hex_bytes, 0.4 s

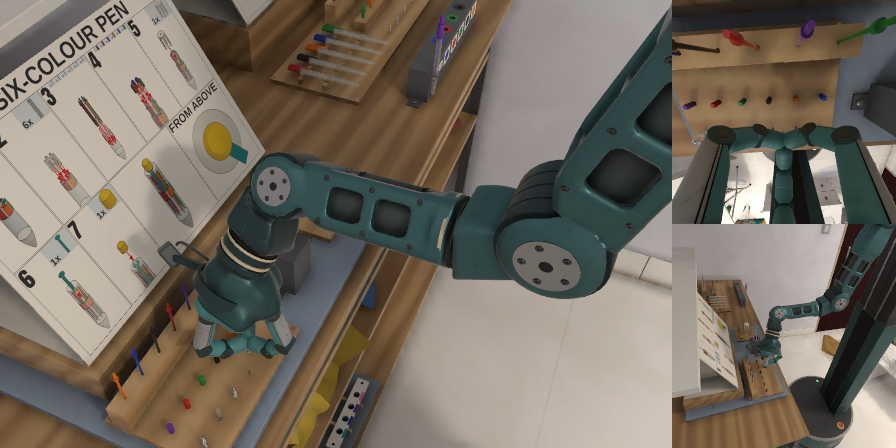R -104 702 463, -1 100 1, 84 0 54, 0, tips 0 -8 136, 7 4 136, -8 5 135. Base. Camera 760, 0 73 69, 100 0 0

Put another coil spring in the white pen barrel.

92992F7047FF8C4B32FFF800800800800800800800800800800800800
